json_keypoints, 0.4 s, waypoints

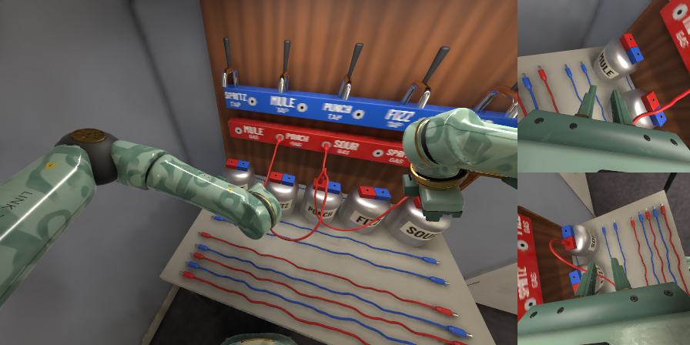R 347 -382 294, 0 -52 -85, -93 32 -20, 27. L 462 44 195, 70 21 -68, 53 -79 31, 27. Base. Camera 136 -1 614, 72 -1 -69, -2 -100 0
{"right": {"points": [347.1, -319.8, 396.7, 369.1, -389.7, 298.7, 325.2, -374.5, 289.5]}, "left": {"points": [377.8, 18.6, 276.4, 474.8, 25.3, 202.3, 449.6, 62.4, 187.7]}, "base": [0.0, 0.0, 0.000]}

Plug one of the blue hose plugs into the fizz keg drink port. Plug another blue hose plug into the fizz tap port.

{"right": {"points": [311.1, -379.6, 279.8, 336.7, -461.6, 192.7, 289.8, -457.9, 188.3]}, "left": {"points": [403.8, 39.1, 215.2, 490.1, 79.4, 138.5, 455.4, 110.2, 130.2]}, "base": [-0.1, 0.0, 0.000]}
